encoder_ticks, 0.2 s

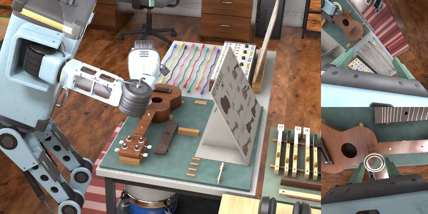R joints 95 18 -82 113 -105 99 96, 376 -18 907, 0 0 -100, -4 -100 0, 58. L joints 151 58 -90 114 123 -110 87, 366 282 1210, 0 0 -100, -42 91 0, 110. Torso joints 438. Base. Camera 494 -1782 1878, -3 87 -49, 100 4 1
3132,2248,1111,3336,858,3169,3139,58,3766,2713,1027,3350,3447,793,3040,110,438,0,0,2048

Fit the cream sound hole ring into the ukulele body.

3142,2169,1109,3214,848,3156,3096,48,3766,2713,1027,3350,3447,794,3040,110,438,0,0,2048
